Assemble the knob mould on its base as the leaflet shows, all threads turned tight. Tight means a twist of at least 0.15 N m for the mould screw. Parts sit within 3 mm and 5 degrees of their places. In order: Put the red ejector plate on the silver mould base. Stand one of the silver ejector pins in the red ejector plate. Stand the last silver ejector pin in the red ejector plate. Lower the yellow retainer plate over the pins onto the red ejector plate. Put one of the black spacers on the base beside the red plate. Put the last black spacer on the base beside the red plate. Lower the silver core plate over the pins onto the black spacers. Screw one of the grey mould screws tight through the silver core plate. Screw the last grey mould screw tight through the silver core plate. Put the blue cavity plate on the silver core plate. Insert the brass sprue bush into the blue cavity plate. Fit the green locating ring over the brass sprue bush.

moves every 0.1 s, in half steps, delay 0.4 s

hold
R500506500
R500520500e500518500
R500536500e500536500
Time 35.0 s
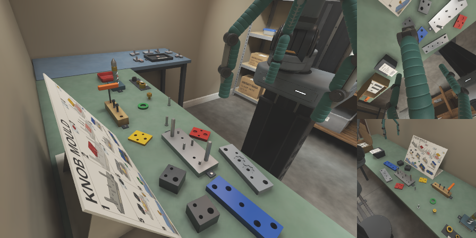C533 R536529314500600500442500582128e567458365

R500542500e500544500
R500538500e500542500
R500524500e500530500
hold
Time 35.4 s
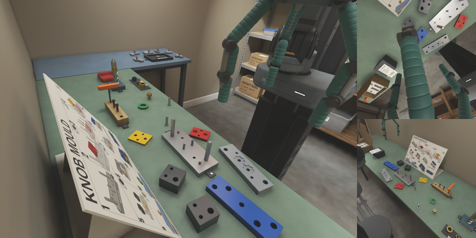C533 R536532315500600500442500582128e567459365

hold
hold
hold
R499490512500500500460
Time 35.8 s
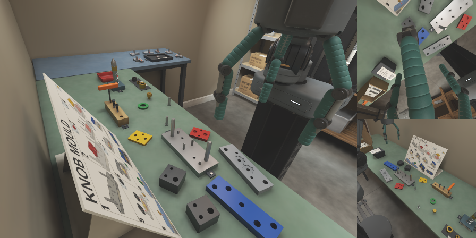C533 R536538314500600500442500582128e567467365

R498484526500502500460
R496508550500506500460
R493540570500510500461
R492558581500512500500
R492562582500514498500
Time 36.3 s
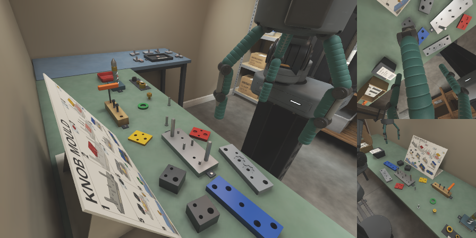C533 R535538315500600500442500582128e567467366

R491562584500514498500
R491562584502514500500
R493560585502516500500
R493560585502516500500
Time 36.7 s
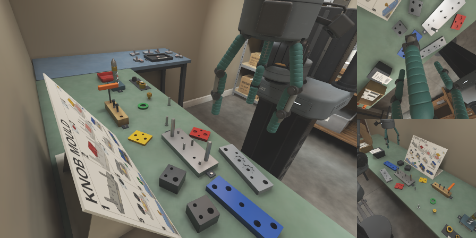C533 R534544329499600499447500585098e569463376

R491562584500516500500
R491562584500516498500
R491560584502516499500
R491560584502516500500
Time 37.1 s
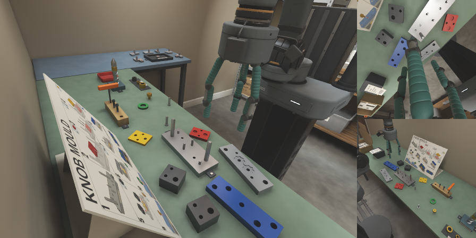C533 R532557346500600499457500590084e570460386

R494562583500514500500
R494560581500514500500
R494548566502512500500
R494536548502508500500
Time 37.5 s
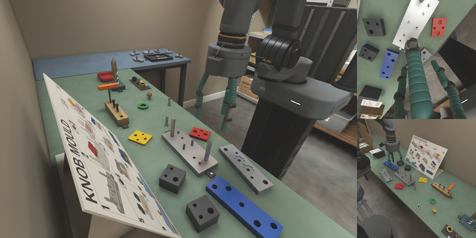C533 R530571365500600500468500595084e567460392

R495532538502506500500e474510496
R495538536500506500500e473516485
R498548534500508500500e463524484
R499554529501508502500e453530490
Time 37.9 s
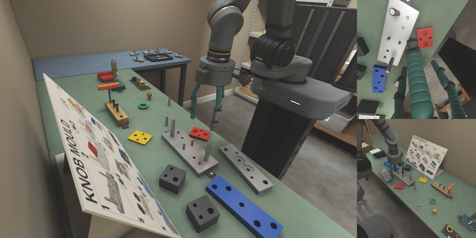C533 R528583381501600500478500598084e559461396

R500550516501506502500e456530493
R500538506502504500500e469526490
R500518500
hold
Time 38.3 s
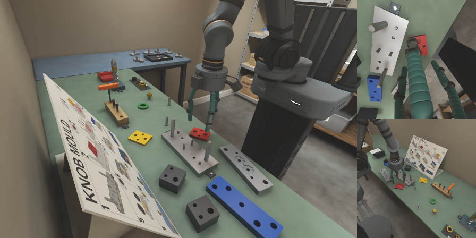C533 R527592389501600499484501599084e551464395

hold
R500500502
R498506501
R498520501
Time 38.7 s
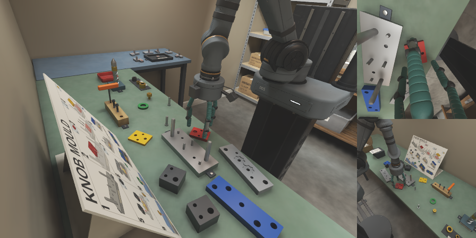C533 R527600392500600500487500599084e544469394

R497530503e480524497
R498530501e483526496
R500522500e488516497
hold
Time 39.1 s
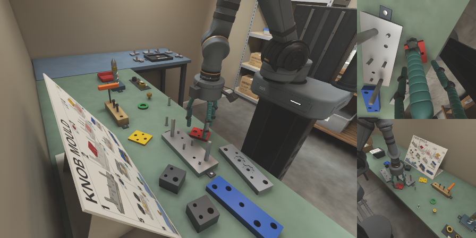C533 R527600392500600500487500599084e544470394

hold
hold
R500500500500500500471
hold
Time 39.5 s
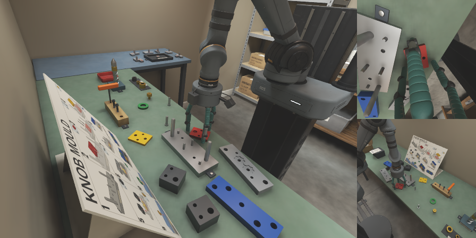C533 R527606392500600500487500599084e539475393

hold
hold
hold
hold
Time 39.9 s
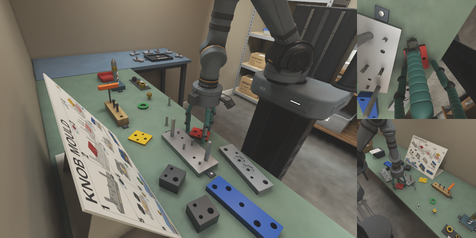C533 R527606392500600500487500599082e539475393

hold
hold
hold
hold
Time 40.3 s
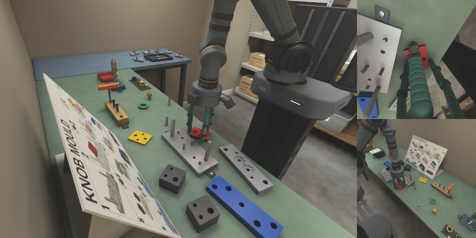C533 R527606392500600500487500599066e539475393

R500476500e529484499
R500452500500502500500e558468498
R498436493500508500500e572462493
R493436486500514500500e569470486
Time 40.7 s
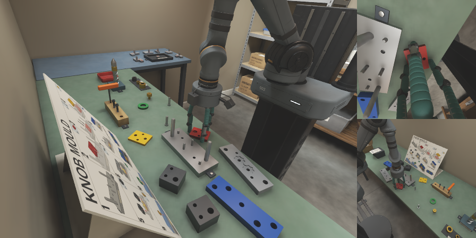C533 R527606392500600500487500599066e539475393

R483454471500520500500
R478478457502526500500
R475492452502530500500
R474496454500530500500
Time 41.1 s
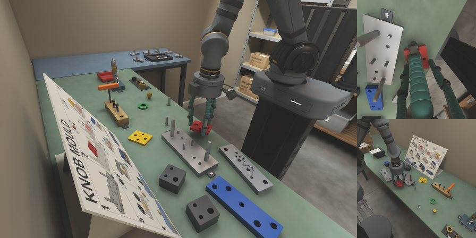C533 R526596391500600500491500600066e549470393

R474496454498530500500
R474496454498530501500
R474496454500530502500
R476498455500528500500
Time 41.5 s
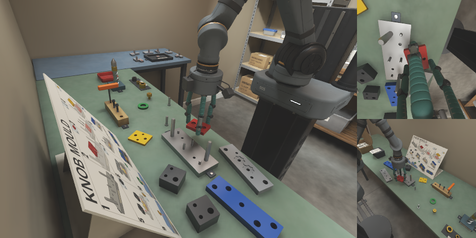C533 R522591383500600501511499599066e555468387

R480508464500522500500
R485518476500516502500
R493514488498508501500
hold
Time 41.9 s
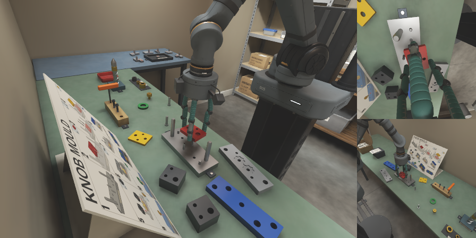C533 R516590373501600501533499594066e553471382

hold
hold
hold
R500502502
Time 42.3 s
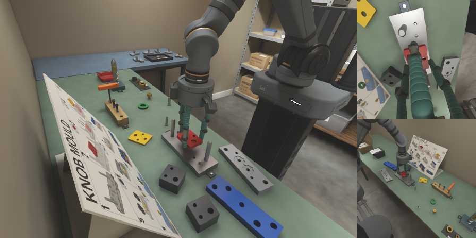C533 R514593368501600500542500591066e550474378

R500506502
R500508502
R500510502
R500510500
R500510500
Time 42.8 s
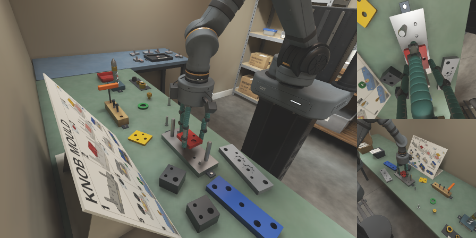C533 R514593368500600500542500591066e550474379

R500508500
R500508500
R500510500
R500510500
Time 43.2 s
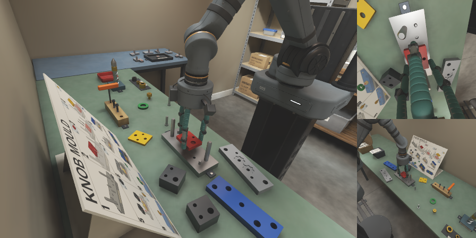C533 R514595369501600500542500591066e548475379

R500510500
R500510500
R500508500
R500508500
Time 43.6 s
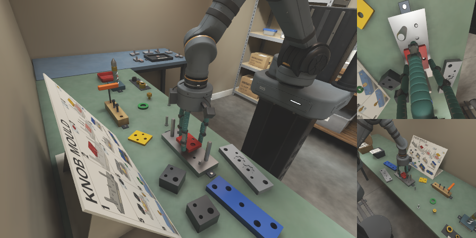C533 R514597369501600500542500591066e547476378

R500510500
R500510500
hold
hold
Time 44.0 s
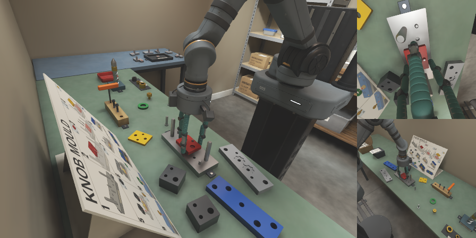C533 R514600369501600500542500591066e546478378

R500502500500500500511
hold
hold
hold
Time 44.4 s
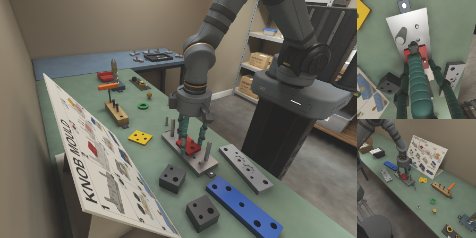C533 R514601369500600500542500591066e545479378

R502496500500500500460
R501472504500500500460
R500448515500500500460
R502444548500500500460
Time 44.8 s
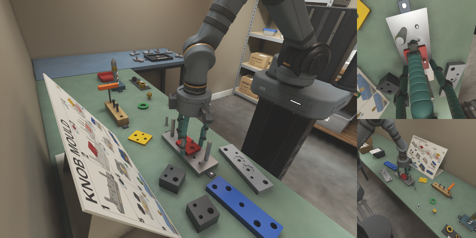C533 R514602369500600500542500591077e545479378

R502456581
R493474601
R480488604
R458494595
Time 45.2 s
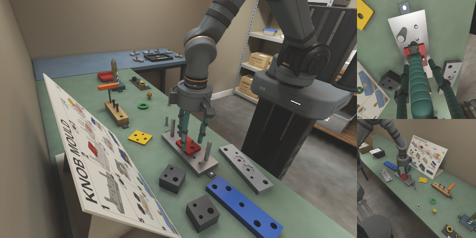C533 R514596370500600500542500591061e548475379

R437496579
R427496560
R433500547
R451510531
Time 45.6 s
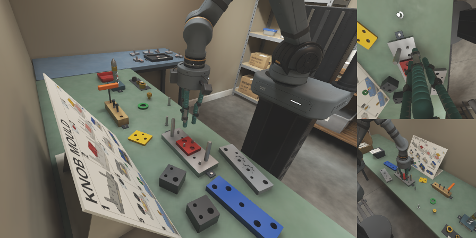C533 R512589389500600499542501591029e549470392

R468518519
R484514508
hold
hold
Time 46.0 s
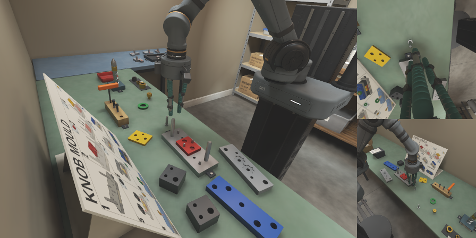C533 R498589403501600500542500591029e539473401

hold
R500514498
R499530498
R500538498
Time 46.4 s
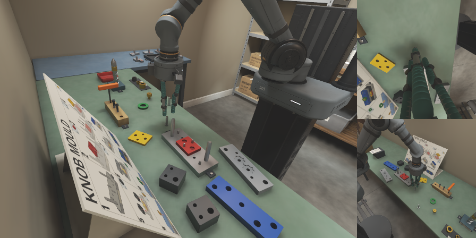C533 R494591406501600500542500591029e535476403

R500536500
R500530500
R500522500
R500512500501502502500
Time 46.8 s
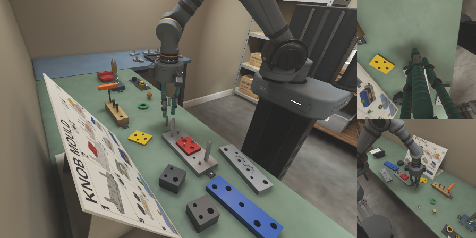C533 R494594406501600500542500591029e534477403

hold
R500500500500500500500
R500500500500498500470
R500500500500500500500
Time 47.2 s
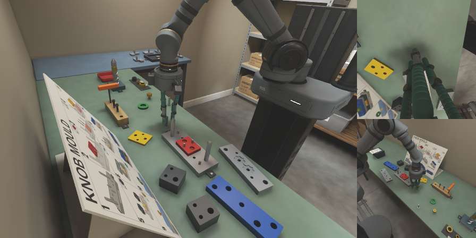C533 R494601406500600500542500591029e530481403

R500500500
hold
hold
hold
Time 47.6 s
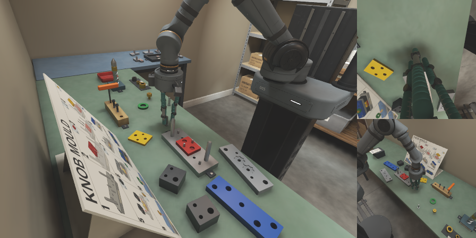C533 R494601406500600500542500591028e530481402

hold
hold
hold
hold
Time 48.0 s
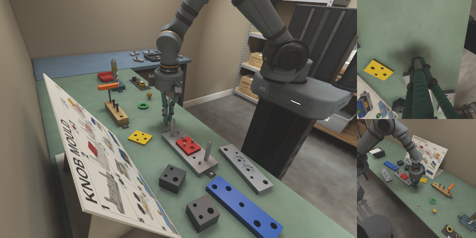C533 R494601406500600500542500591009e530481402

R500474500
R500448498
R504426493
R507414487
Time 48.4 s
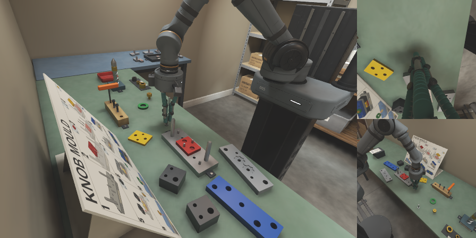C533 R494601406500600500542500591008e530481402

R515412473
R523418458
R532436440
R537456425
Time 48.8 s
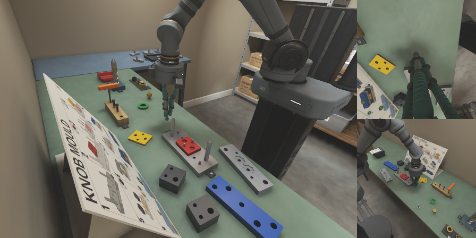C533 R494592405499600500542500591008e536476402

R544484414
R545508412
R538534423
R532552438498500500500
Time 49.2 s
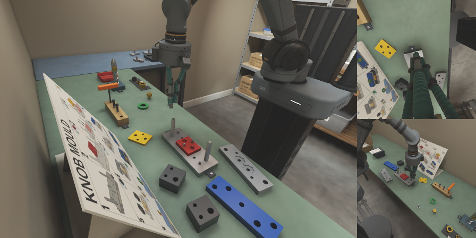C533 R499575397499600500542500591008e548467397

R521560458
R513560474
R507552489
R503540497
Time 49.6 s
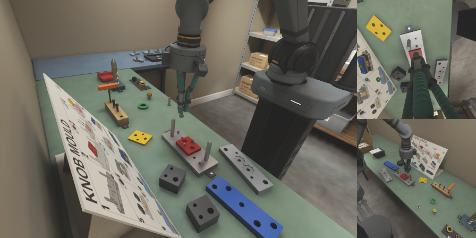C533 R508575379500600501542499591008e554467387

R500522498
hold
R500500500
hold
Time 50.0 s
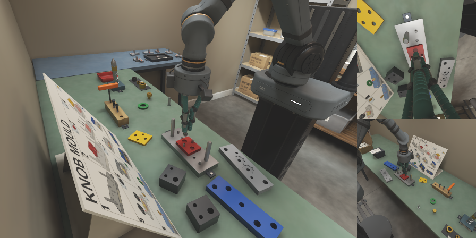C533 R511588373500600500542500591008e550471382

hold
R500502500
R500504500
R500506500
R500506500
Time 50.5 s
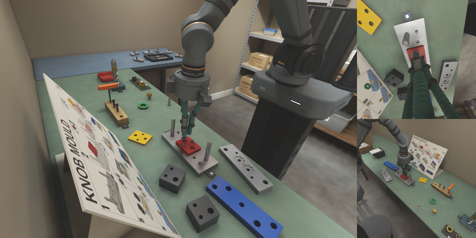C533 R511591373500600500542500591008e549472382

R500508502
R500510500
R500510500
R502510500
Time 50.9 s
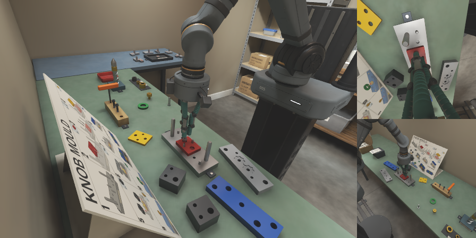C533 R511592373500600500542500591008e548473382

R500510500500500502500
R500510500
hold
R500500500
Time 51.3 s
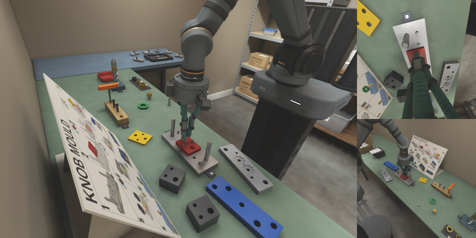C533 R511594373500600500542500591008e547474381

hold
hold
hold
hold
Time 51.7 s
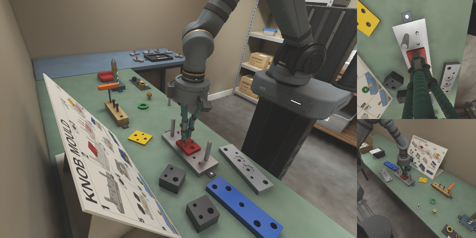C533 R511595373499600499542501591008e547474381

hold
R500500500500500500511
hold
hold
hold
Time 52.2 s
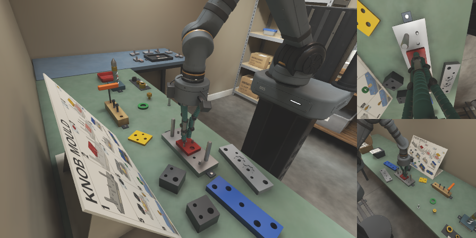C533 R511595373499600500542501591008e547474381

hold
hold
R500486502500500500511
R500460502
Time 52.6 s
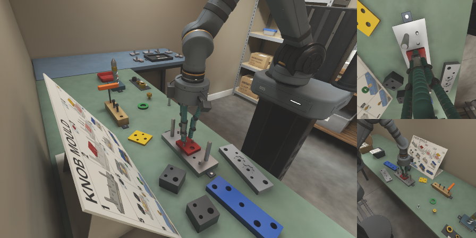C533 R511595373499600500542501591019e547474381

R496438516
R493428537
R486438565
R481458586500500498500
R480478598
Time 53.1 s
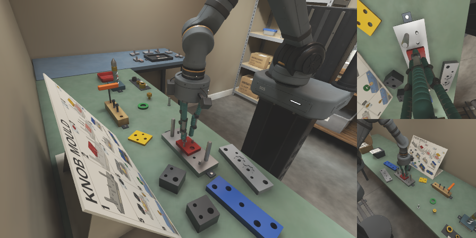C533 R511591373499600500542501591027e549472382

R478492604
R478498604
R478500604
R478500604
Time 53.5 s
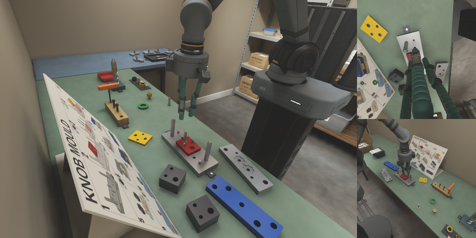C533 R508578385499600499542501591030e554466390

R478500604
R478500604
R478500604
R479506600
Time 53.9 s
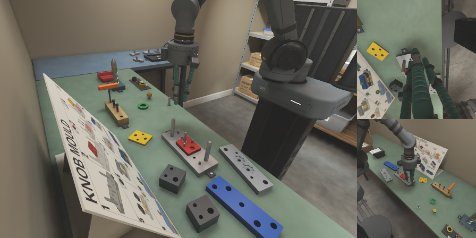C533 R504577407499600499542501591030e549466403

R481518594
R483532578
R488548555
R492554531
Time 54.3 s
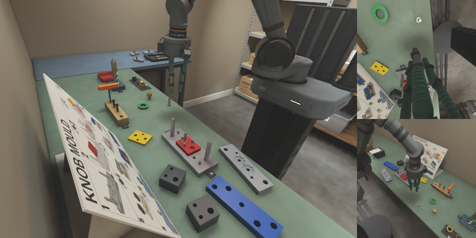C533 R499577430500600499542501591030e544467416

R497550514502500500500
R499534504
R500514500
R500502500
